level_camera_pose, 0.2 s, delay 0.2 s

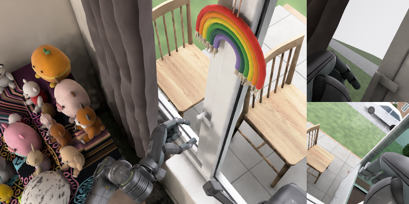R 186 674 137, 0 100 0, 83 0 56, 114, tips 18 -13 147, 25 124 148, 5 125 149, -15 125 145, -33 123 122. L 57 970 467, 86 35 38, 27 32 -91, 24, tips 18 -27 148, 18 -85 149, 8 -52 89, -12 -48 79, -26 -47 71. Camera 2291, -5 86 52, 100 6 0
R546668284500600500583500556114t500500500i500500500m500500500r500500500l500500500 L514743367586535538527532409024t500500500i500500500m500500500r500500500l500500500

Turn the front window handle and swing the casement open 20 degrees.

L519749372582533547537531412016t500494500i500506500l501500500
